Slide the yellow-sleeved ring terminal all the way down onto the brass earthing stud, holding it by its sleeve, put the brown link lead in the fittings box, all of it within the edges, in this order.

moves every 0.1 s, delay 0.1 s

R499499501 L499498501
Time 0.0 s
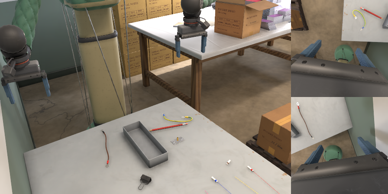C530 R388608445500600500405500468110e333599550 L541604518500600500405500468110e596546632

R499501501 L499501501
R499506501e504505495 L499506501e497511493
R499514501e504514495 L498514501e497519493
R499522500e505520496 L498521501e497525493
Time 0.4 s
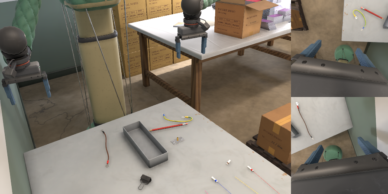C530 R388610445500600500405500468110e333600550 L541607518500600500405500468110e596547633

R499526500e504520497 L499525500e496526494
R499524501e504520497 L499524500e496526494
R498521501e504520497 L499522501e497525494
R498519501e504519496 L499519501e497524494
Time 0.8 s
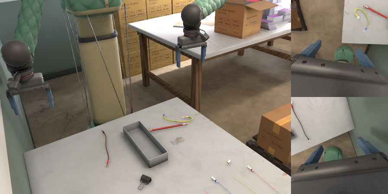C530 R388622445500600500405500468110e333611550 L541618518500600500405500468110e595559633

R499519501e504519496 L499518501e497524494
R499520501e504519496 L498519501e497524494
R499519501e504519495 L498519501e497523494
R499520501e504519495 L499519501e497524494
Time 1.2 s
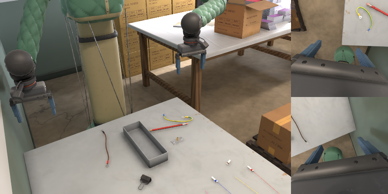C530 R388631445500600500405500468110e333620550 L541627518500600500405500468110e595567633

R499516500e504518494 L499514500e498522494
R499510501e504513494 L499509501e498517494
hold
hold
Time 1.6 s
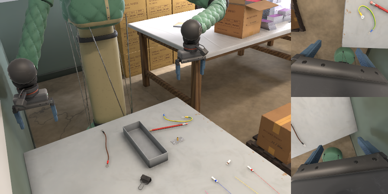C530 R388636445500600500405500468110e333626550 L541632518500600500405500468110e596573632

hold
hold
hold
R499499500 L498503494502495501491
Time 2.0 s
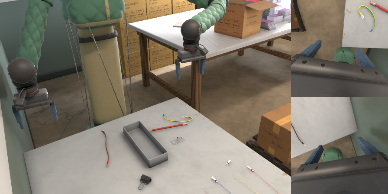C530 R388635445500600500405500468110e333626550 L541632518500600500405500468110e596573633

L496507487505488502472
L493513479509481504500
L492517473511476506461
L491519469511473508500
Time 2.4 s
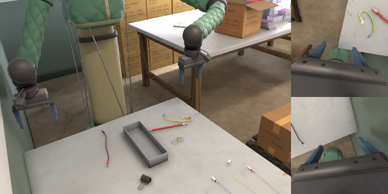C530 R388635445500600500405500468110e333626550 L539636512495599509413500450071e592577626

L491518468510472508480
L490518468509471510500
L490518468508472511481
L491518471507472511500e474517473
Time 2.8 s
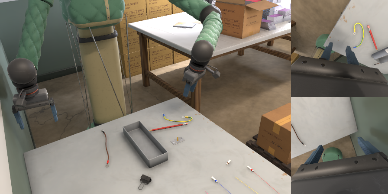C530 R388635445500600500405500468110e333626550 L536645498475595518440500420032e581585613

R500499501 L491518474505473511497
L493521478503477510500
L495524484502484508500
L497522491501489505500
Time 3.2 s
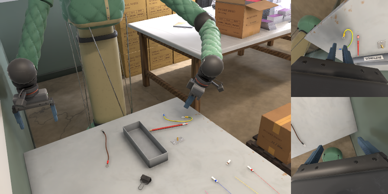C530 R388635445500600500405500468110e333626550 L532655486454588513474501404020e571594606

L498517497500493503500
R499498501 L499509500499496501500
hold
hold
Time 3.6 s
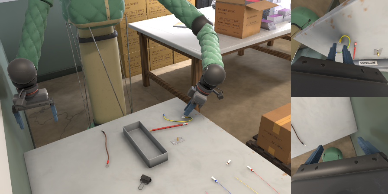C530 R388635445500600500405500468110e333626550 L531660485451587510480500402020e569597606

L500499501
hold
R500499501
L499498501
L499497502
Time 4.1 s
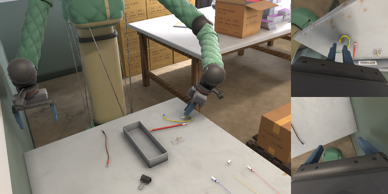C530 R388635445500600500405500468110e333626550 L532660485451587510480500402020e569597606

hold
hold
hold
L500504500
L501508500
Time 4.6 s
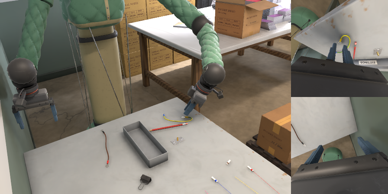C530 R388635445500600500405500468110e333626550 L531660486451587510480500402020e569597607

L500510500
L500507501
L499506501
L500506501
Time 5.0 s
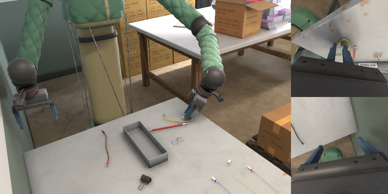C530 R388635445500600500405500468110e333626550 L532664485451587510480500402020e568598606

hold
hold
L499500501500500500480
hold
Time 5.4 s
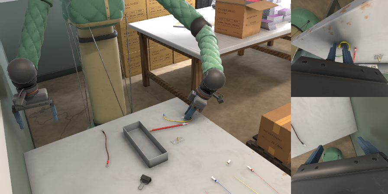C530 R388635445500600500405500468110e333626550 L532665485451587510480500402020e567599606

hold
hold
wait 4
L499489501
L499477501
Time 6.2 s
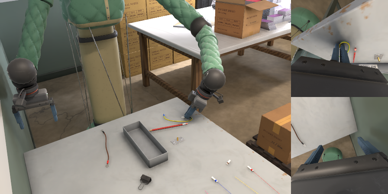C530 R388635445500600500405500468110e333626550 L532665485451587510480500402005e567599606

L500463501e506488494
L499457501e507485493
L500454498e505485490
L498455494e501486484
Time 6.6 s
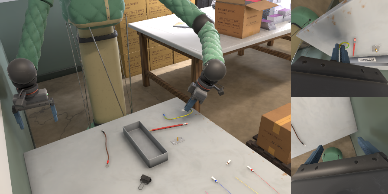C530 R388635445500600500405500468110e333626550 L532653485451587510480500402006e571595607

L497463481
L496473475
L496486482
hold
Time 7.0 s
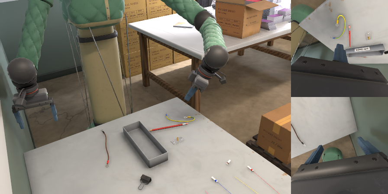C530 R388635445500600500405500468110e333626550 L531638478451587510480500402000e571589600

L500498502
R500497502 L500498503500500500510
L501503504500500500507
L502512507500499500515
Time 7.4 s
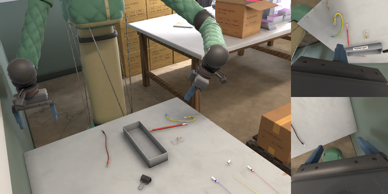C530 R388635445500600500405500468110e333626550 L531637477451587510480500402000e570589599

L504523511500498500500
R499499501 L506532516500498500516
L507535517499498500500
L506533515499498500500
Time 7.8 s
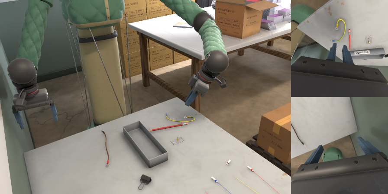C530 R388636445500600500405500468110e333626550 L533648482451587509482500402020e571594605

L503526510
L501520506500499500500
L500510501
L499503500
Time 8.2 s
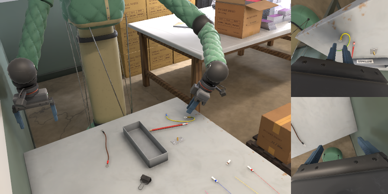C530 R388635445500600500405500468110e333626550 L534658485451587508484500401020e570597608

hold
hold
L500498502
hold
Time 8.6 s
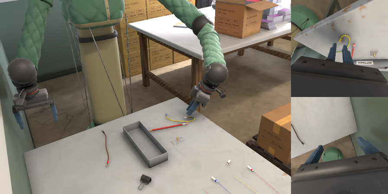C530 R388635445500600500405500468110e333626550 L534659485451587508484500401020e570597608

hold
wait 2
L499504501
L500509500
L500510500
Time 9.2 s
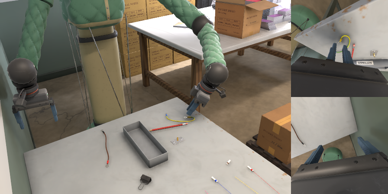C530 R388635445500600500405500468110e333626550 L534660485451587508484500401020e570597608

L500507500
L499507501
L499506501
hold
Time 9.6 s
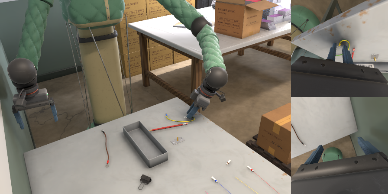C530 R388635445500600500405500468110e333626550 L534664485451587508484500401020e568599607

L500500501
L500500501500500500480
hold
hold
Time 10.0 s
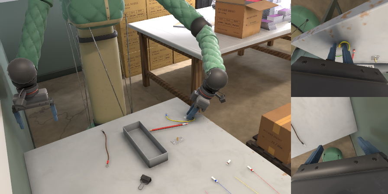C530 R388635445500600500405500468110e333626550 L534665485450587508484500401019e568599607

hold
hold
hold
L499489501e500495493
L499477501e504491494
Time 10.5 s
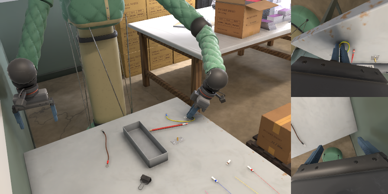C530 R388636445500600500405500468110e333626550 L534664485450587508484500401005e568598607

L500463501e505488494
L500457501e505488494
L499454499e504486490
L498456494
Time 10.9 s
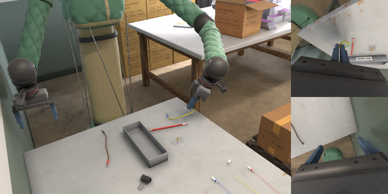C530 R388635445500600500405500468110e333626550 L534651485451587507484500401005e572595608

L496462481
L493471468
L490482457
L489492451
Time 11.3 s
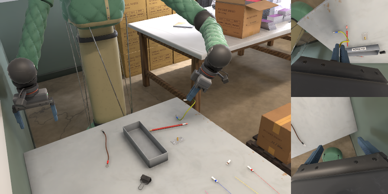C530 R388635445500600500405500468110e333626550 L532637475450586508484500401005e571589600

L488497448
L489500450
L490508456
L492517466
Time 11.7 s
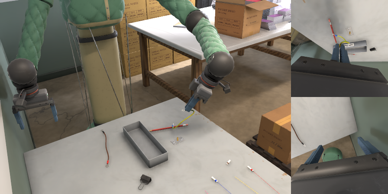C530 R388636445500600500405500468110e333626550 L528637454450586509484501401005e557584580

L495526479
R501498501 L498530489
L500534498
L500534502
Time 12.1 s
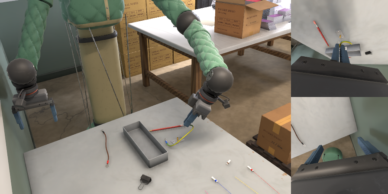C530 R388636445500600500405500468110e333626550 L526648445450586508484500401005e544581568

L501526503
L500518503
R500498502 L500508502
hold
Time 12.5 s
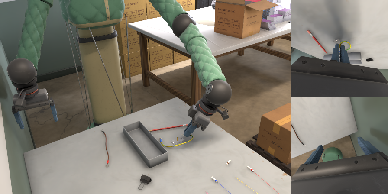C530 R388636445500600500405500468110e333626550 L526659445451587508484500401005e538583566

hold
hold
hold
L494499503
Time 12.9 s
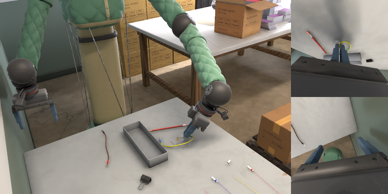C530 R388635445500600500405500468110e333626550 L526659445451587508484500401005e538583565

L489500504e488495489
L489501504
L494500503
L496502502
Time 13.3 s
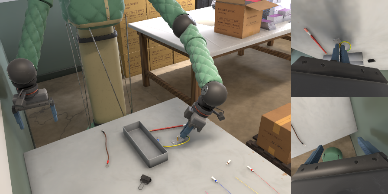C530 R388636445500600500405500468110e333626550 L522660446451587508484500401005e539584566

L498503502
L500504502
L500505502
L500506503
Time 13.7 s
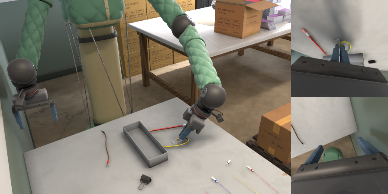C530 R388636445500600500405500468110e333626550 L522662446451587508484500401005e538585566

L500506503
L500503503
L500500503
hold
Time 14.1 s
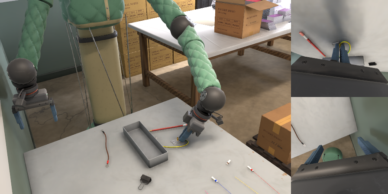C530 R388636445500600500405500468110e333626550 L522665446451587508484500401005e536585565

hold
L500498503500500500510
L500498503500500500508
hold
hold
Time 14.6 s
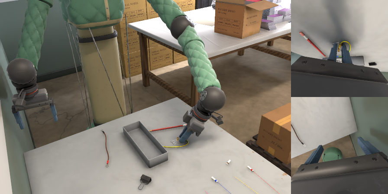C530 R388636445500600500405500468110e333626550 L522665446451587508484500401013e536585566

L500498502
hold
hold
L500487502
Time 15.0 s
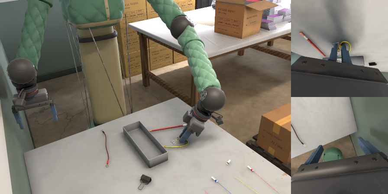C530 R388636445500600500405500468110e333626550 L522665446451587508484500401013e536585565

L500475502
L500465501
L497463501
L491466502499503499500
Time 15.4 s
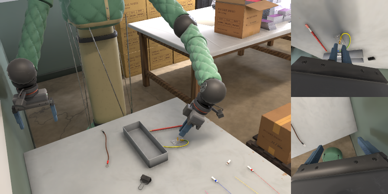C530 R388636445500600500405500468110e333626550 L521655446451587508484500401013e540585567

L482473503499507497500
L471484503499512495500e485489483
L464492503499516494503
L460497504498517494500
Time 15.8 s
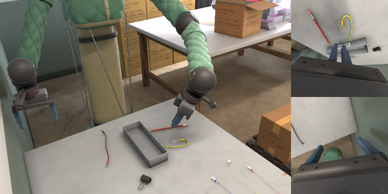C530 R388635445500600500405500468110e333626550 L512646447457589512472500404013e543582568

L459499504497517494504
L459499504497518493500
L458499504497518493500
L459498503496517494500e475494482
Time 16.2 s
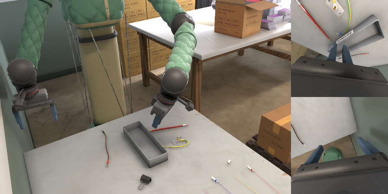C530 R388636445500600500405500468110e333626550 L493646448471594518446500416017e535582563

L460499503495517494503
R501498501 L459498502495517494500
L460499503495517495500
L458499502495518495500
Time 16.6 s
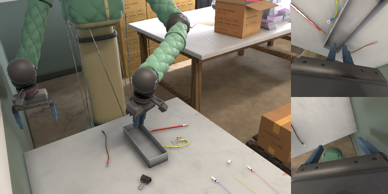C530 R388636445500600500405500468110e333626550 L478646449483597517429500429020e531581560

L458499502495518496500
L459498502494517496500e474495486
L460499502493517496504
L462500501493517497500
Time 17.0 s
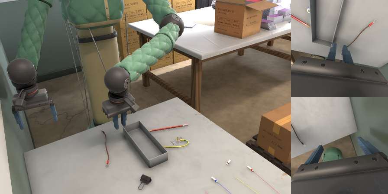C530 R388636445500600500405500468110e333626550 L461647449493599512414500449020e523581556

L465504501493517497500
L474512500494516497500
L480519500494515498500
L490519501495511499500
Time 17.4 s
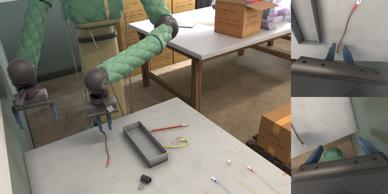C530 R388636445500600500405500468110e333626550 L447651449499600504404500472024e517581554

L497515501497507500500
L501508501498504500500
L501503502
hold
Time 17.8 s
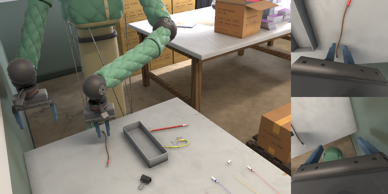C530 R388636445500600500405500468110e333626550 L446657449500600500402500481024e515583555

hold
L501504496
L503510491
L503513490
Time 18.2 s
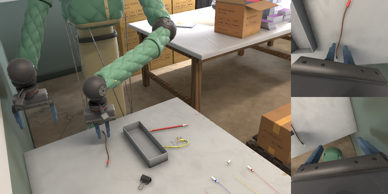C530 R388635445500600500405500468110e333626550 L446658448500600500402500481024e514584554

L503512491e477498491
L502510494
L501507498
L501507501
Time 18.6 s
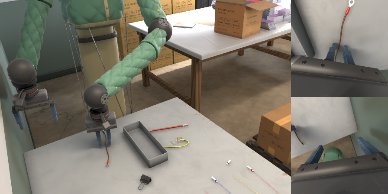C530 R388636445500600500405500468110e333626550 L446664444500600500402500481024e509584553

L501507501
hold
hold
hold
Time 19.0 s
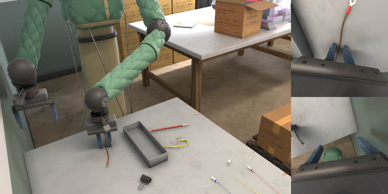C530 R388636445500600500405500468110e333626550 L447666444500600500402500481024e507585553

L501499501500500500476
hold
hold
hold
hold
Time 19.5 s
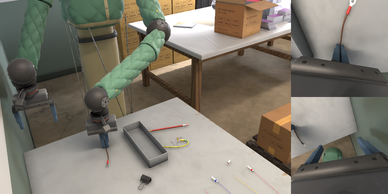C530 R388636445500600500405500468110e333626550 L447666444500600500402500481002e507585553

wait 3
L500489502
L500477502
L501464501
L501459502e502484492
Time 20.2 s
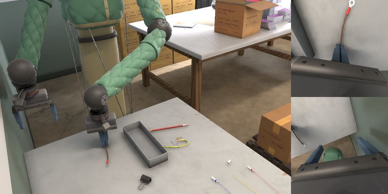C530 R388636445500600500405500468110e333626550 L447663444500600500402500481002e509584553

L500456502e502482492
L502456501e502482492
L510459501500499500500e505484494
L522466500500497500500e509487497
